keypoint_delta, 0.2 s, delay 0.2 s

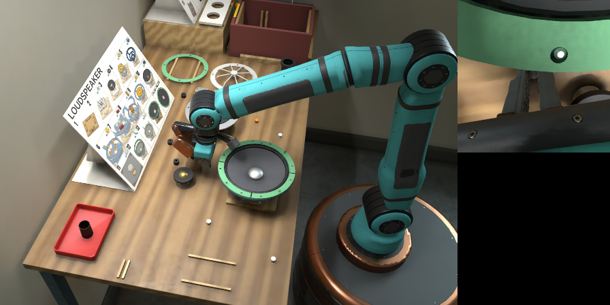R -39 1014 883, 0 100 0, -19 0 -98, 12. Base. Camera 1848, 2 73 68, 100 -3 0

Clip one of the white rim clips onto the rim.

R505462501497500488501500511 B500500500
